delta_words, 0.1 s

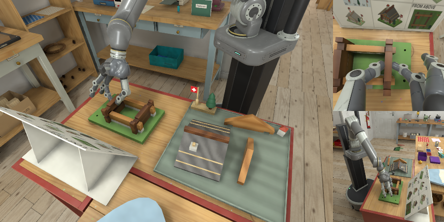R -253 532 608, -24 90 -37, -88 -5 47, 14, tips 0 -21 175, 30 95 176, 0 17 178, -30 98 175. Camera 633, -4 71 70, 100 5 0

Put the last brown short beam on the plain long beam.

R right 1 down 5 close 14t500510496i500500500m500484494r500500500
